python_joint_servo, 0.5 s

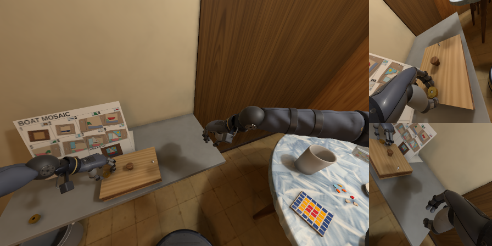R joints 101 53 -109 121 73 -44 30, 483 -124 174, 0 0 -100, 70 71 0, 21, tips 15 29 124, 24 64 125, 6 64 125, -10 40 66, -22 39 60. L joints 69 93 -97 121 86 -30 -16, 390 353 66, -1 1 -100, -77 64 1, 34, tips 15 -23 124, 24 -72 125, 6 -72 125, -10 -40 66, -21 -39 60. Torso joints 698. Base. Camera 133 0 615, 73 0 -68, -1 -100 0
right.servo_j([1.763, 0.931, -1.897, 2.106, 1.272, -0.776, 0.518])
right.gripper.move(0.021)
right.move_thumb(0.015, 0.029, 0.124)
right.move_index(0.024, 0.064, 0.125)
right.move_middle(0.006, 0.064, 0.125)
right.move_ring(-0.010, 0.040, 0.066)
right.move_little(-0.022, 0.039, 0.060)
left.servo_j([1.198, 1.629, -1.691, 2.111, 1.507, -0.517, -0.287])
left.gripper.move(0.034)
left.move_thumb(0.015, -0.023, 0.124)
left.move_index(0.024, -0.072, 0.125)
left.move_middle(0.006, -0.072, 0.125)
left.move_ring(-0.010, -0.040, 0.066)
left.move_little(-0.021, -0.039, 0.060)
torso.move(0.698)
base.move(0.000, 0.000, 0.000)

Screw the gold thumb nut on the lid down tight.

right.move_index(0.024, 0.065, 0.125)
right.move_middle(0.006, 0.065, 0.125)
right.move_little(-0.021, 0.039, 0.060)
left.servo_j([1.185, 1.628, -1.732, 2.287, 0.652, -0.681, 0.950])
left.move_thumb(0.016, -0.022, 0.124)
left.move_middle(0.006, -0.071, 0.125)
left.move_little(-0.021, -0.039, 0.059)
